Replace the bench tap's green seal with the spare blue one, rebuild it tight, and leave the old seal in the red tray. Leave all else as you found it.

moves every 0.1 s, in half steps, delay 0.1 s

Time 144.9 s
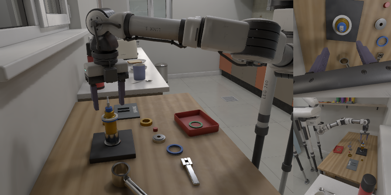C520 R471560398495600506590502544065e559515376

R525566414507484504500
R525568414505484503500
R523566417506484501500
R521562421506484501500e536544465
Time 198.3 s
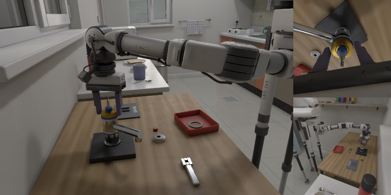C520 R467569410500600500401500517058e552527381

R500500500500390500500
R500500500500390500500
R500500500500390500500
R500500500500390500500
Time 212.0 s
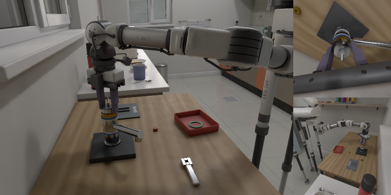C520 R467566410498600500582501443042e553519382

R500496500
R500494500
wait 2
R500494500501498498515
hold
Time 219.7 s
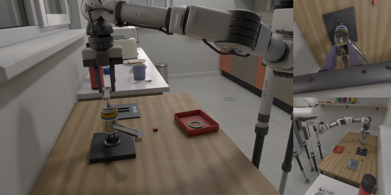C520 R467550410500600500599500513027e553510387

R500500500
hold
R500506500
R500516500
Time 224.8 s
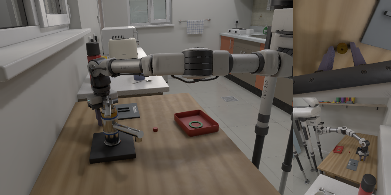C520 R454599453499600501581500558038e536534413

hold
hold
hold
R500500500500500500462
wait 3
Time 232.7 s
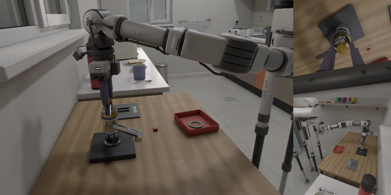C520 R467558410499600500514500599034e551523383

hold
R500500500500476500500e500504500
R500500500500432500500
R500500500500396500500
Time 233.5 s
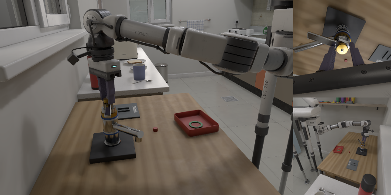C520 R467558410499600500429500571034e551522384

R500500500500382500500
R500500500500382500500
R500500500500382500500
R500500500500382500500
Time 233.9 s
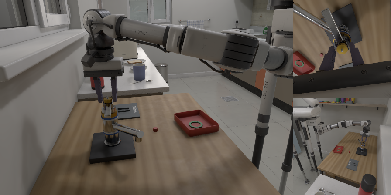C520 R467558410500600500400500495034e551521384

R500500500500382500500e500500500
R500500500500382500500
R500500500500382500500
R500498500500382500500
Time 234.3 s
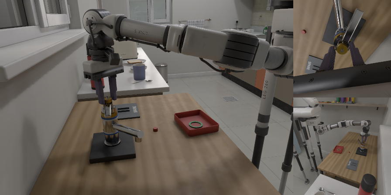C520 R467558410500600500436500423034e552520384

R500498500500384500500
R500500500500384500500
R500500500500382500500
R500500500500382500500
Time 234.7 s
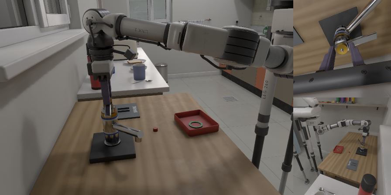C520 R467558410500600501524501403034e552518384

R501500498500382500500
R500500500500382500500
R500500500500382500500
R500500500498382499500
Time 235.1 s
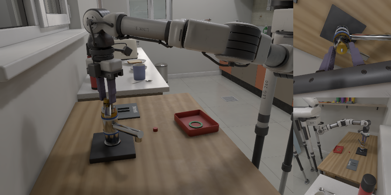C520 R467558410499600501582501443034e553516384

R500498500500382500500
R500498500500382500500
R500500500500382500500
R500500500500382500500
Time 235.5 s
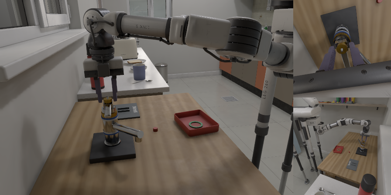C520 R468558410499600500597501523034e553514385

R500500500500382500500
R500500500500408500500
R500500500500452500500
hold
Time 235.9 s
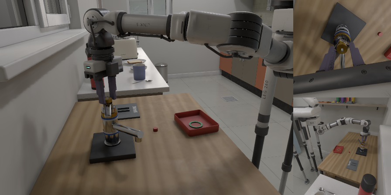C520 R467558410499600500559501581034e554511385

hold
hold
R500500500500500500478
hold
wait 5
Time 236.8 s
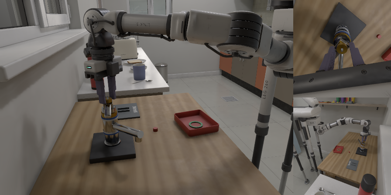C520 R467558410499600500557501582034e554511385

hold
hold
hold
R500500500500526500500
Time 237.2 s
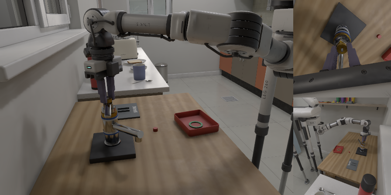C520 R467558410499600500557501582024e554511385

R500500500500570500500
R500500500500602500500
R500500500500614500500
R500500500500618500500
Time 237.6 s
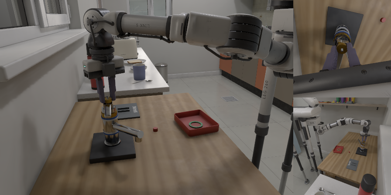C520 R467558410499600500590501544024e554512385

R500500500500618500500
R500500500500618500500
R500500500500618500500
R500500500500618500500
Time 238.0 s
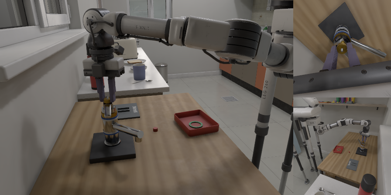C520 R467558410499600500593501463024e553515384

R500500500500618500500
R500500500500618500500
R500500500500618500500
R500500500500618500500
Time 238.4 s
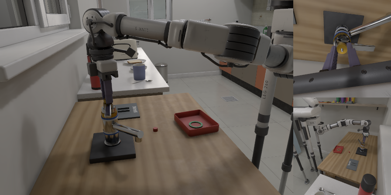C520 R467558410500600500535500406024e552517384

R500500500500618500500
R500500500500618500500
R500500500500618500500
R500500500500618500500
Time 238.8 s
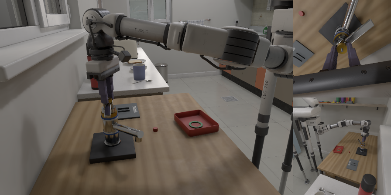C520 R467558410500600500455500411024e552518384

R500500500500618500500
R500500500500618500500
R500500500500618500500
R500500500500618500500
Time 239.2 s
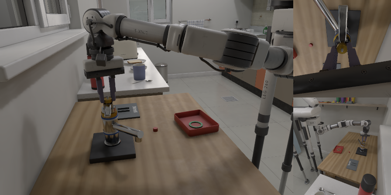C520 R467558410500600500404500473024e551520384

R500500500500618500500
R500500500502618501500
R500500500502618501500
R500500500500618500500
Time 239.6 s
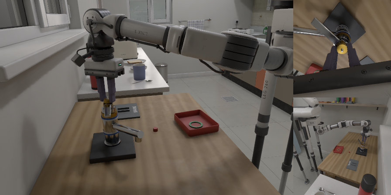C520 R467558410499600500415500553024e551521384

R500500500500618500500
R500500500500618500500
R500500500500618500500e498512499
R500500500500592500500
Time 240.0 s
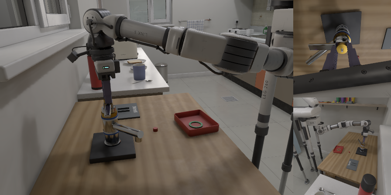C520 R467558410499600500482500598024e551522384

R500500500500548500500
hold
R500500500500502500500
hold
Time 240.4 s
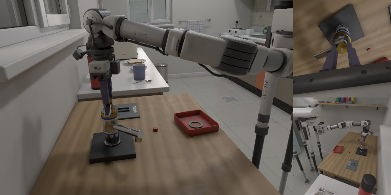C520 R467558410499600500514500599024e551523384

hold
R500500500500500500510
hold
hold
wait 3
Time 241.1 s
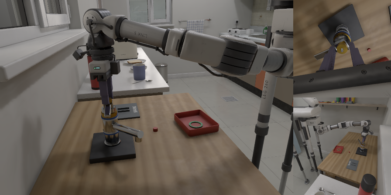C520 R467558410499600500514500599034e551523384

R500500500500474500500
R500500500500430500500
R500500500500396500500
R500500500500384500500
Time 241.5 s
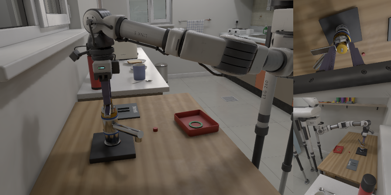C520 R467558410499600500483500599034e551523384

R500500500500384500500
R500498500500384500500
R500500500500382500500
R500500500500382500500
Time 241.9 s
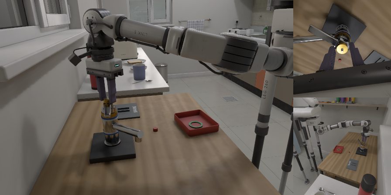C520 R467558410500600500416500555034e551522384

R500500500500382500500
R500500500500382500500
R500500500500382500500
R500500500500382500500
